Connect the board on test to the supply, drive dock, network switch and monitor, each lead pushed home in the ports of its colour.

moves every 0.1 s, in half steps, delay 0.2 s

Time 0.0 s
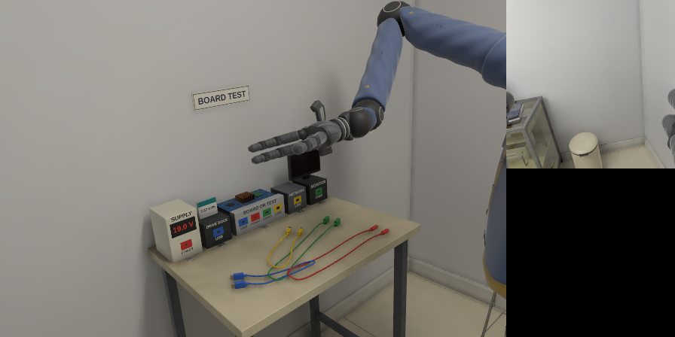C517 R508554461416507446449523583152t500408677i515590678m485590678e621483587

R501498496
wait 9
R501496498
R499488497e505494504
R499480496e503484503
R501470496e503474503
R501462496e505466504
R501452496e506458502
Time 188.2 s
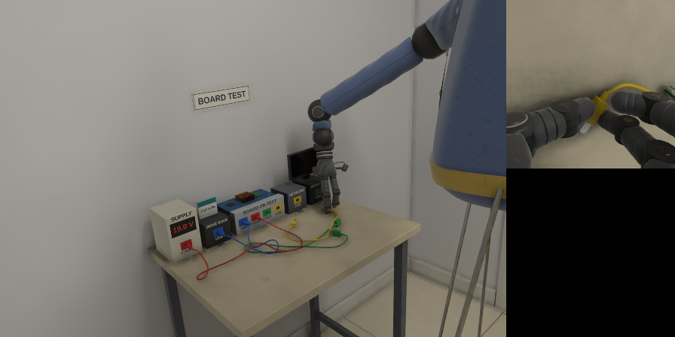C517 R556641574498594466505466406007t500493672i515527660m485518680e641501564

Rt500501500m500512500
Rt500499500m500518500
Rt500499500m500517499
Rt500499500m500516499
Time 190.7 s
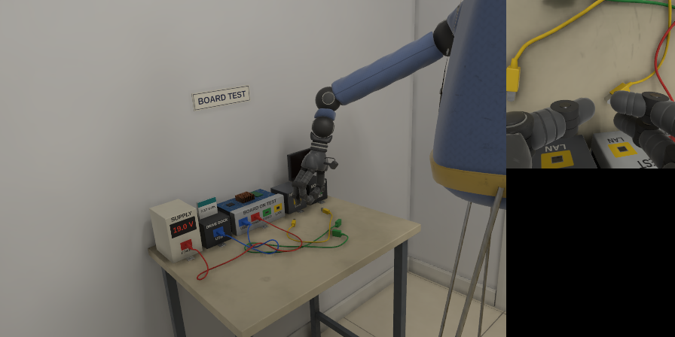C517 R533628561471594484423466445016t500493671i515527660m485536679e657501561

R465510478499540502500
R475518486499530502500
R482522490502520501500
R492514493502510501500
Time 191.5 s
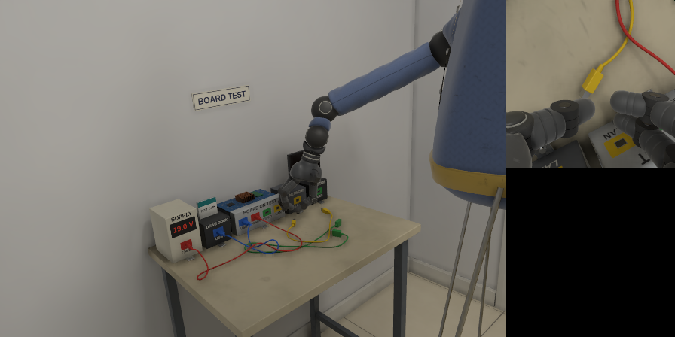C517 R524632556466594495409466475016t500493671i515527660m485536679e653508560

Rt500470504
hold
hold
hold
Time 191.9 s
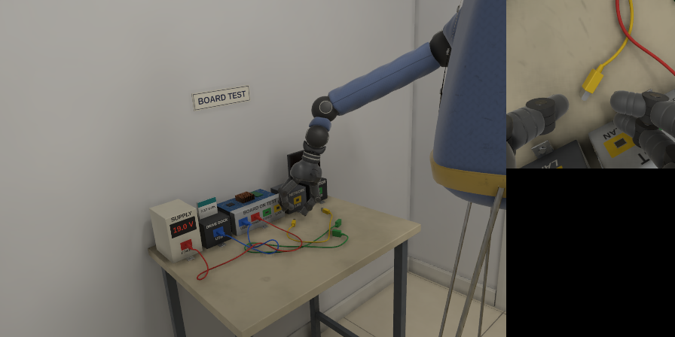C517 R524632556466594495409466475049t500461677i515527660m485536679e653508560

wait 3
Rt500525500
Rt500530496
Rt500531494
Rt500523493
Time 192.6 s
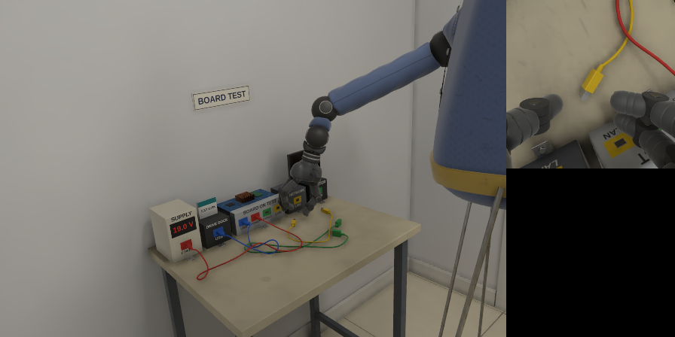C517 R524632556466594495409466475038t500471678i515527660m485536679e653508560

hold
Rt500507498
hold
hold
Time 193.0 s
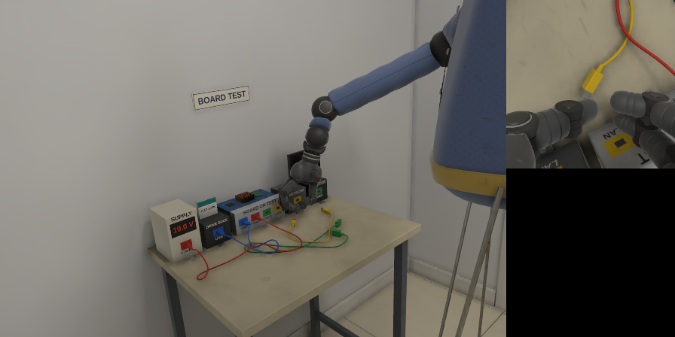C517 R524632556466594495409466475010t500499670i515527660m485536679e653508560

hold
R504504487e497500501
R506514475e498504499
R508518467
R508516469500498500500
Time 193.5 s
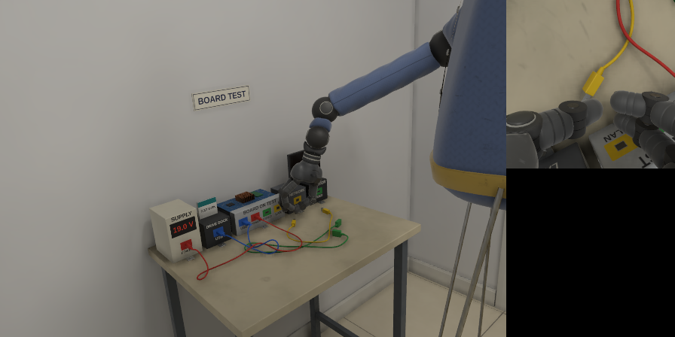C517 R524634554466594495409466475008t500501670i515527660m485536679e653508560

R506516481
R502516492
R501516496
R501516498
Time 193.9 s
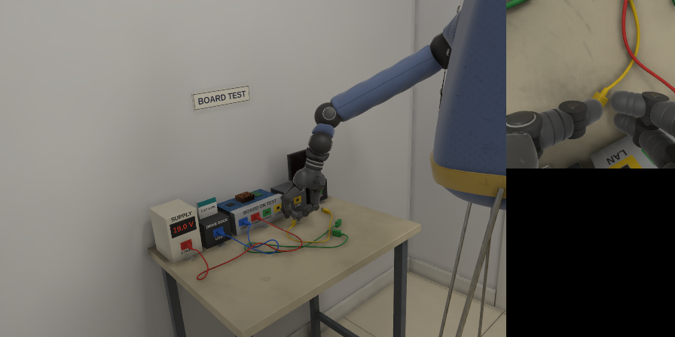C517 R525638550466594494410466474008t500501670i515527660m485536679e653510559

R501514498
R499510496
R499504496
R501500498
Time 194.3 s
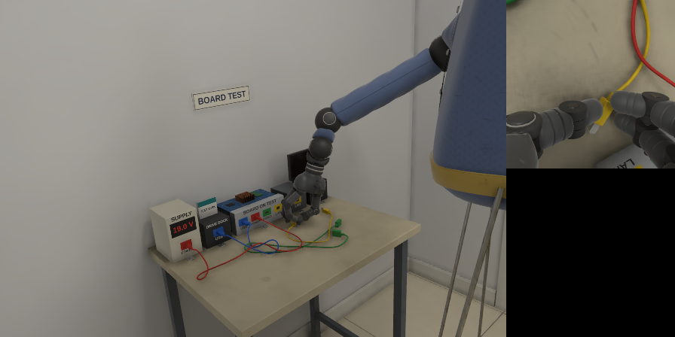C517 R525642550467594494410466474008t500501670i515527660m485536679e652512559

hold
hold
Rm500488500
Rm500481500
Rm500483500
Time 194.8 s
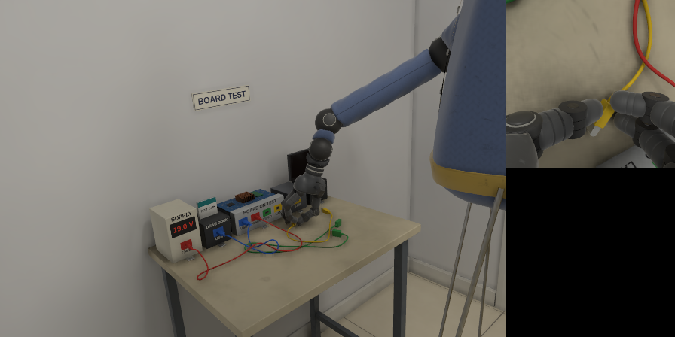C517 R525642550466594494410466474008t500501670i515527660m485536679e652512559

Rm500482498
Rt500501499m500477495
Rt500502498
hold
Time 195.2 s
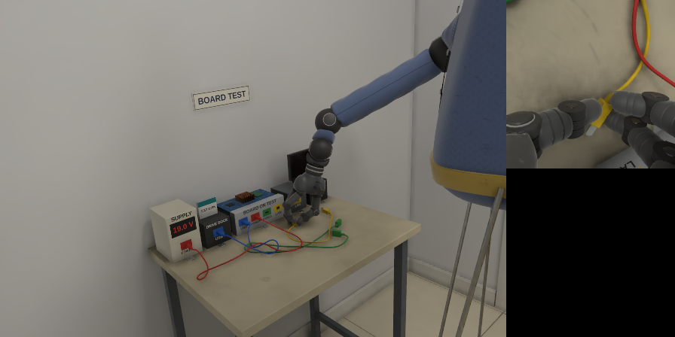C517 R525642550466594494410466474004t500499671i515527660m485524681e653512559

Rt500506498
Rt500508498
hold
hold
hold
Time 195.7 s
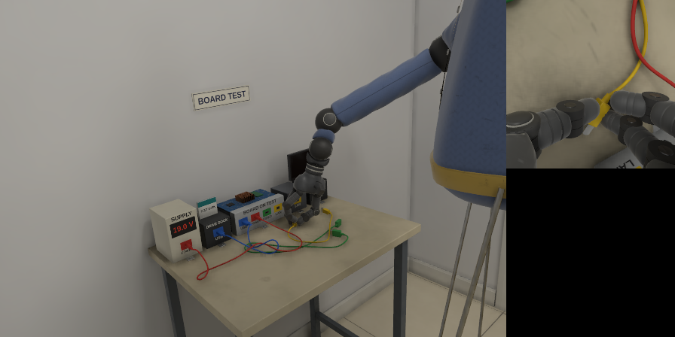C517 R525641550466594495410466474004t500498672i515527660m485522681e653512559

R501492496
R501482496
R503474499500496500500
R504470499500490500500
R511472504500480500500
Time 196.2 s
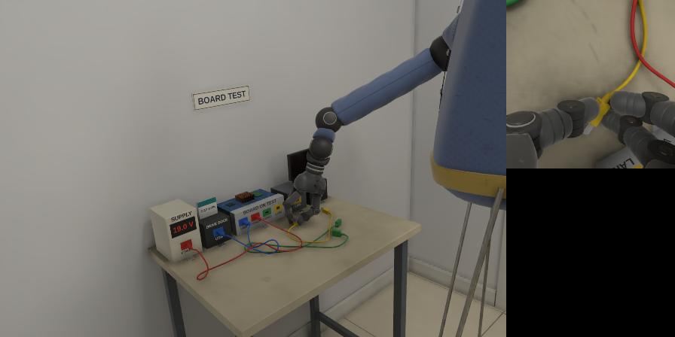C517 R526640550466594494410466474004t500498672i515527660m485522681e654511559

R517476507500468500500
R526484512501456498500
R531490514501444498500e489478509
R533494515498438499500e484478510
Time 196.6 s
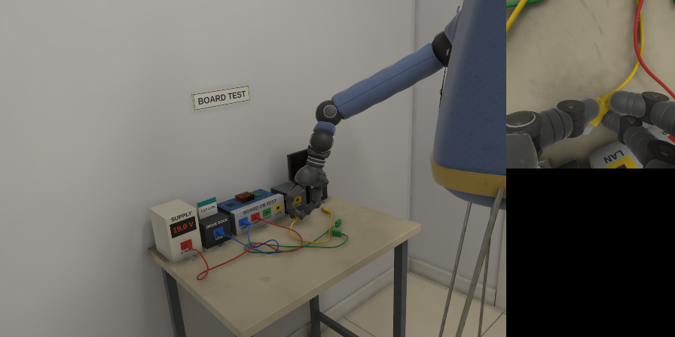C517 R528635552468594489416466458004t500498672i515527660m485522681e655507560

R535496515498434499500e476484509
R537498510498430499500e472486508
R537496508500430500500
R539496504501430498500
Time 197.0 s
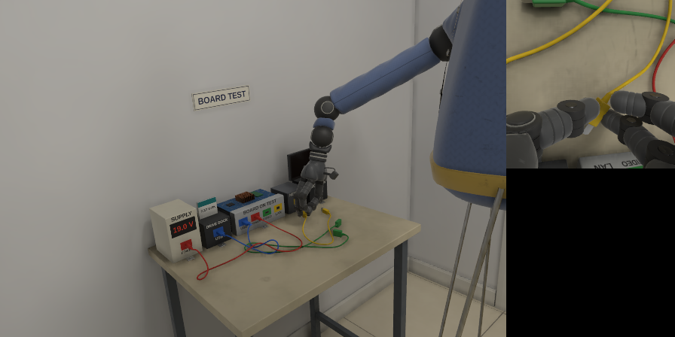C517 R536634555476594476443466425004t500498672i515527660m485522681e652502562

R537496503501430498500
R528496505501434498500
R522500509501438498500
R510502514501444498500
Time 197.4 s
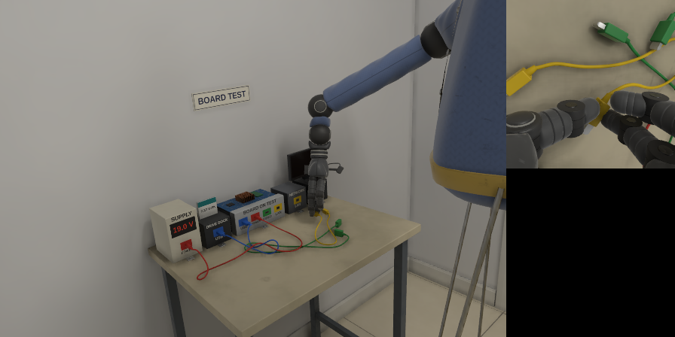C517 R544634556491594467487466407004t500498672i515527660m485522681e644500564

R499506516501454498500e427496506
R486508517501468498500e430502503
R476508516501478498500e440508498
R472510510500488500500e449512496
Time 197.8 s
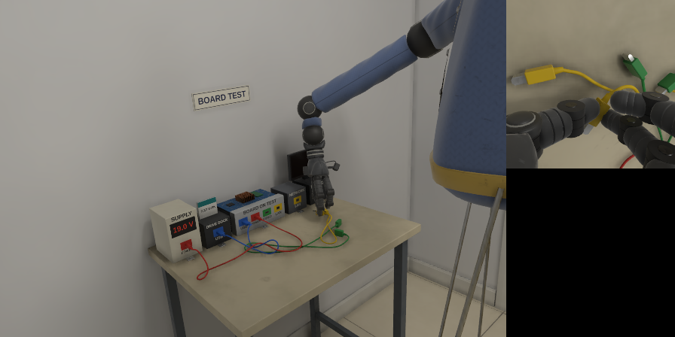C517 R546636560504594466521466408004t500498672i515527660m485522681e632499565

R470508507502494501500
R471512506503498499500
R476516503
R484514499
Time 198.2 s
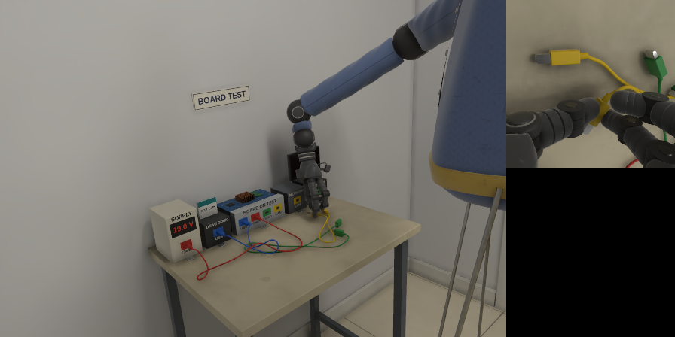C517 R540638563506594466529466411004t500498672i515527660m485522681e623501564

R492508500
R497502497
hold
Rt500503496
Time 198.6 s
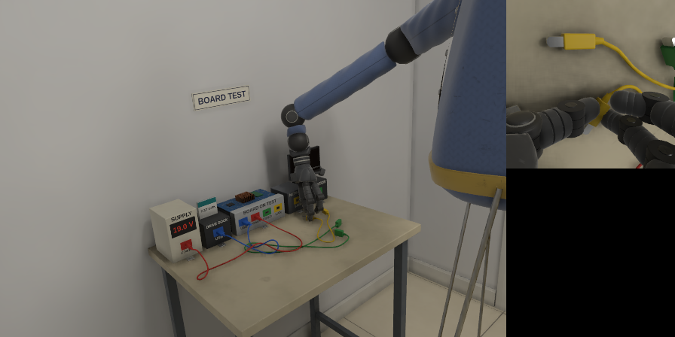C517 R537641563507594466528466410004t500498672i515527660m485522681e620502563

Rt500505494
Rt500507493m500509500
Rt500510493m500520500
R501498498t500510495m500519500
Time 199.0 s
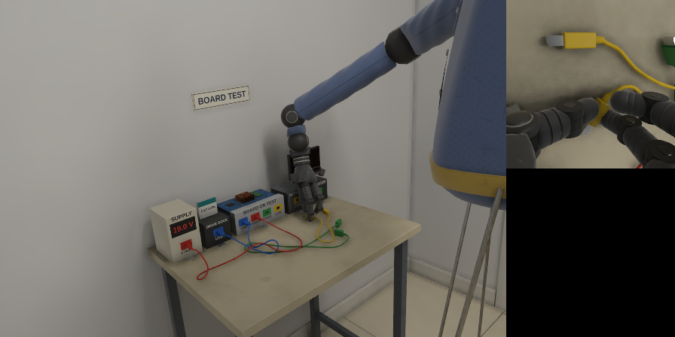C517 R537641563507594467529466410005t500497670i515527660m485521681e620503563

Rm500519499
Rt500503499m500504499
Rm500496498
Rm500492498
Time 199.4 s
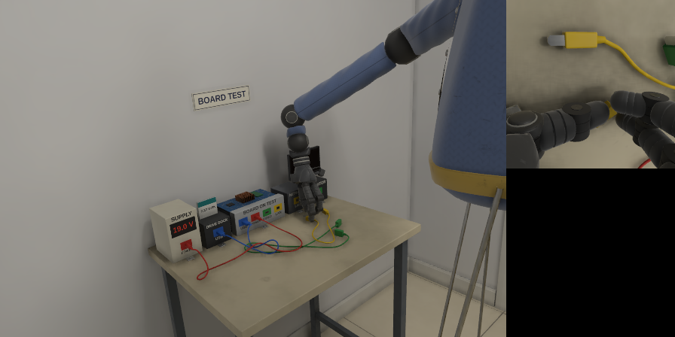C517 R537642563507594467528466410006t500507665i515527660m485544681e620503563

Rm500495498
hold
hold
hold
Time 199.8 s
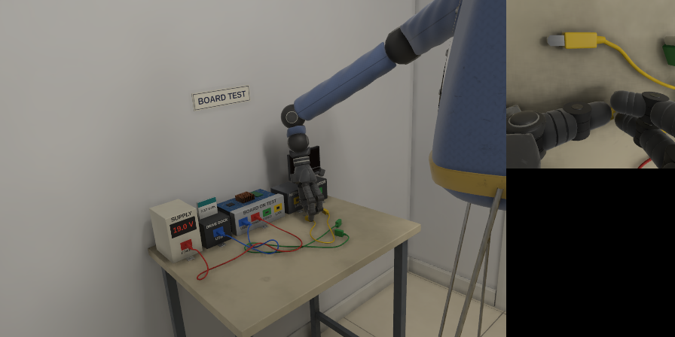C517 R537642563507594467528466410001t500508664i515527660m485537679e620503563

hold
hold
hold
R501486496499500502500
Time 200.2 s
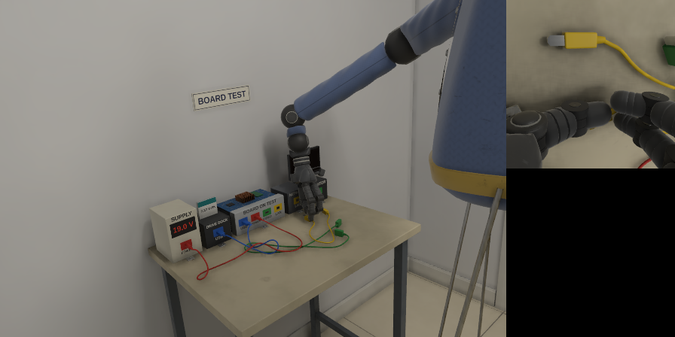C517 R537642563507594467528466410001t500508664i515527660m485536678e620503563

R501476496
R504468495500500508500
R507468490500502515500
R515466486498508527500
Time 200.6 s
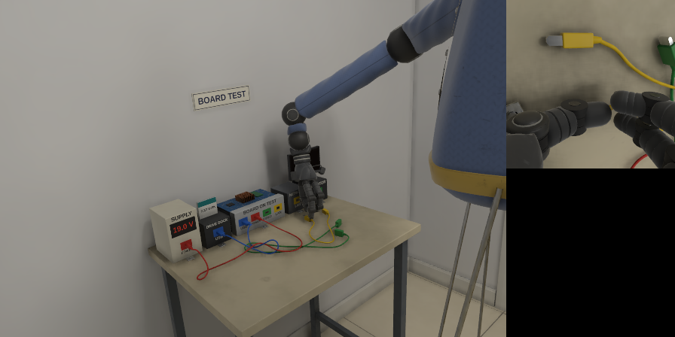C517 R537638563504594466529467410001t500508664i515527660m485536678e623501564

R519466479494514540500
R527470475487522548500
R528474471481530553500
R526480470479538548500e646492469
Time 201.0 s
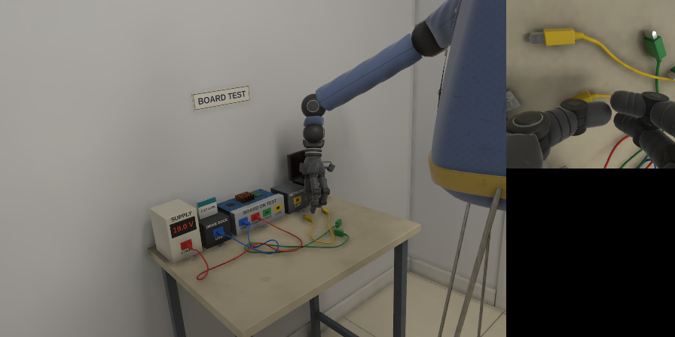C517 R540632559479591463529470409001t500508664i515527660m485536678e650499563

R524484470476542543500e623490468
R520486469473542540500
R523488467470544535500
R523488467469548530500
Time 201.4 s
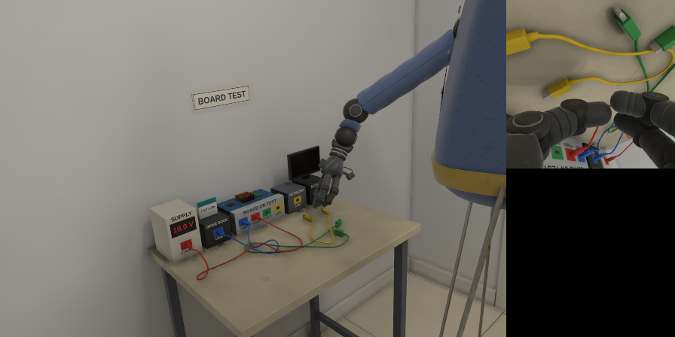C517 R543628553444573461513461409001t500508664i515527660m485536678e676497557

R524488464466550527500
R525488462464554527500
R523488459461556523500
R525488455457560522500
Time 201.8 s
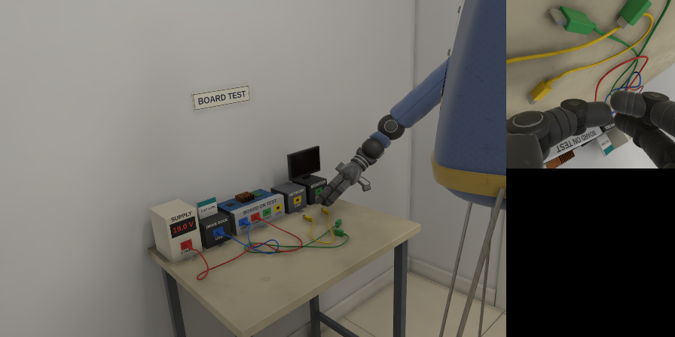C517 R547626547420553471491441420001t500508664i515527660m485536678e691498551

R522488450454564519500
R523488446450570518500
R522488444447576517500
R522492442443578514500e505558477
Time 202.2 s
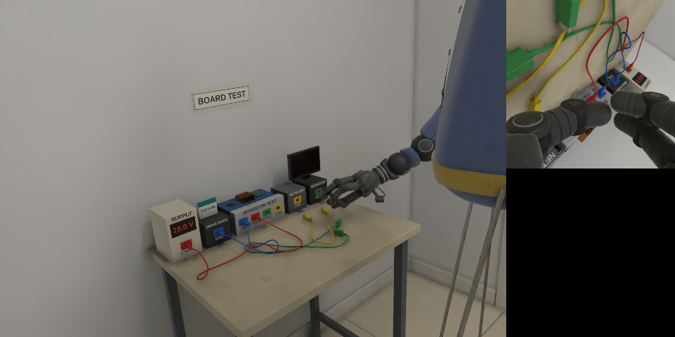C517 R552623538407537496469417453001t500508664i515527660m485536678e698502545

R522494444442580511500
R517494445442580511500
R517500445443578509500
R516502450445576508500
